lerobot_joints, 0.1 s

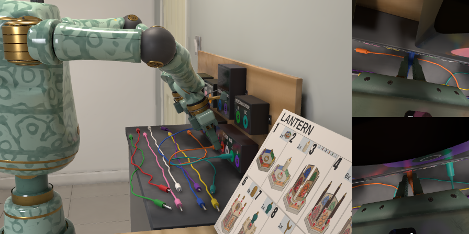R joints 96 19 -116 88 -134 67 -117, 568 -88 70, 42 1 -91, 1 -100 0, 13. L joints 104 25 -128 94 -129 56 -112, 563 154 70, 42 0 -91, 0 -100 0, 13. Torso joints 374. Base. Camera 229 -1344 442, 16 96 -21, 99 -17 0
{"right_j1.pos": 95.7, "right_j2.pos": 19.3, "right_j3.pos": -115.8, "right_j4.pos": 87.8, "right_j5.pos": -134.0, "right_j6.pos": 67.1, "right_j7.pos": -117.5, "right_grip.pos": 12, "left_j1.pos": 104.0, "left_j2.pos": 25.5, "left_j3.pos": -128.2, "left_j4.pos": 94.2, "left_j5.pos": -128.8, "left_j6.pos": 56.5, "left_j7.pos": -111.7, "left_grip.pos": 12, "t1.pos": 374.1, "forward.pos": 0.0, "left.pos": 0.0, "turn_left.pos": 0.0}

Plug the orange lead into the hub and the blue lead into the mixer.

{"right_j1.pos": 95.8, "right_j2.pos": 19.2, "right_j3.pos": -115.8, "right_j4.pos": 87.8, "right_j5.pos": -134.0, "right_j6.pos": 67.2, "right_j7.pos": -117.5, "right_grip.pos": 25, "left_j1.pos": 104.1, "left_j2.pos": 25.6, "left_j3.pos": -128.2, "left_j4.pos": 94.4, "left_j5.pos": -128.7, "left_j6.pos": 56.5, "left_j7.pos": -111.8, "left_grip.pos": 25, "t1.pos": 374.1, "forward.pos": 0.0, "left.pos": 0.0, "turn_left.pos": 0.0}
